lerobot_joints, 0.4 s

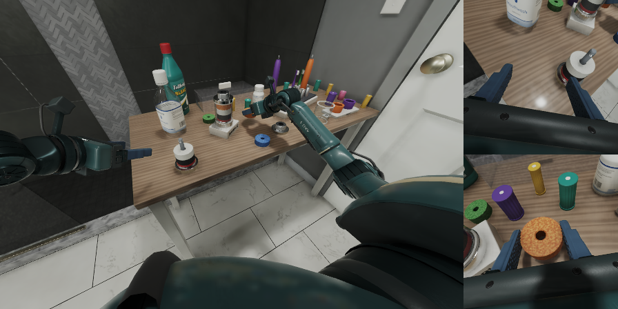R joints 42 42 -19 85 -129 58 0, 666 -355 57, 82 18 -54, 21 -98 -1, 55. L joints 63 50 -55 125 59 -60 -151, 492 87 113, 61 -56 -56, -67 -74 2, 80. Torso joints 247. Base. Head -23 42. Camera 107 -32 372, 69 -29 -67, -38 -92 0
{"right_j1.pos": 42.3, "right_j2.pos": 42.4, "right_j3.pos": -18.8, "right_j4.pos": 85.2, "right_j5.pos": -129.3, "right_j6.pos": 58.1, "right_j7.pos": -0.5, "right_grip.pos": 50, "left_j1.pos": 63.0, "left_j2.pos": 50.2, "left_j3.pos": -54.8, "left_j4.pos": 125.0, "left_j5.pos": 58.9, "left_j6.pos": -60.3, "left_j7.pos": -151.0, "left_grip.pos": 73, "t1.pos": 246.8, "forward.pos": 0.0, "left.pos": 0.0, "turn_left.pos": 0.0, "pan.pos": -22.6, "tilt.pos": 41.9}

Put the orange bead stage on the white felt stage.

{"right_j1.pos": 36.3, "right_j2.pos": 50.3, "right_j3.pos": -12.7, "right_j4.pos": 102.4, "right_j5.pos": -113.6, "right_j6.pos": 66.0, "right_j7.pos": -4.8, "right_grip.pos": 42, "left_j1.pos": 63.0, "left_j2.pos": 50.2, "left_j3.pos": -54.8, "left_j4.pos": 125.0, "left_j5.pos": 59.0, "left_j6.pos": -60.4, "left_j7.pos": -150.9, "left_grip.pos": 73, "t1.pos": 246.5, "forward.pos": 0.0, "left.pos": -0.2, "turn_left.pos": 0.0, "pan.pos": -22.6, "tilt.pos": 41.9}
